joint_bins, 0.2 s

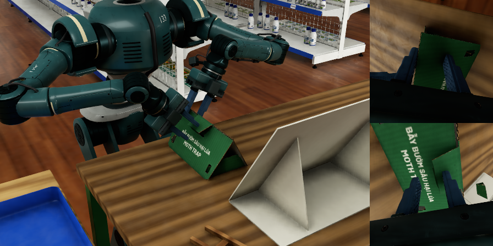R joints 74 55 -75 115 -78 57 -117, 433 -90 100, 11 68 -73, 12 72 68, 35. L joints 72 31 -69 117 -89 78 -108, 355 -12 97, -9 -49 -87, 16 85 -50, 41. Torso joints 354. Base. Camera 1284 -762 665, -71 55 -45, 62 78 -2

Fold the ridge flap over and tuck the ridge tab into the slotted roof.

123 129 128 128 127 121 124 81 128 128 128 128 128 128 128 93 128 128 128 128
